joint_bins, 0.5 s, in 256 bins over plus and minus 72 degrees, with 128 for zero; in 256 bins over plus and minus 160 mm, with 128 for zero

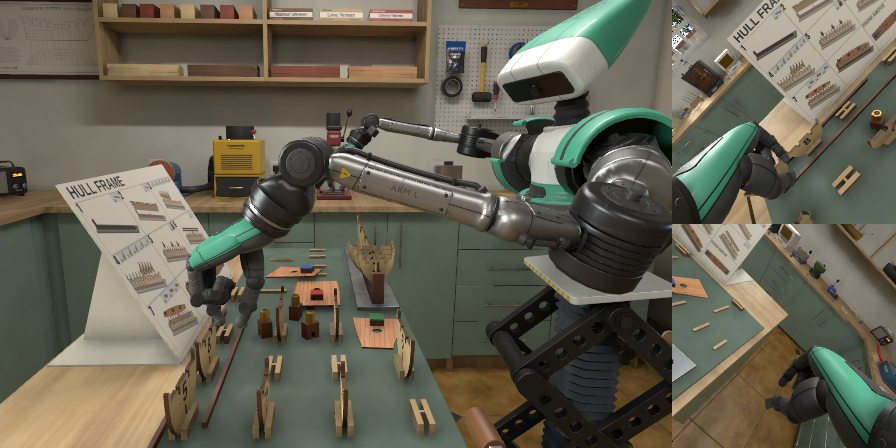R joints 126 78 -110 88 100 -63 -9, 547 -438 173, 0 0 -100, 96 28 0, 5, tips 15 33 124, 16 61 125, 6 43 74, -10 40 66, -22 39 60. L joints 70 63 -46 74 75 -68 -3, 613 448 112, 0 -1 -100, -99 12 -1, 4, tips 15 -33 124, 16 -61 126, 6 -43 74, -10 -40 66, -22 -39 60. Torso joints 242. Base. Camera 442 970 335, 8 -98 -19, -100 -8 1

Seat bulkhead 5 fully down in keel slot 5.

128 128 128 128 128 128 128 13 128 128 128 128 128 128 128 128 128 128 128 128 128 128 128 137 116 128 95 116 131 126 12 128 128 128 128 128 128 128 128 128 128 128 128 128 128 128 128 128 128 128
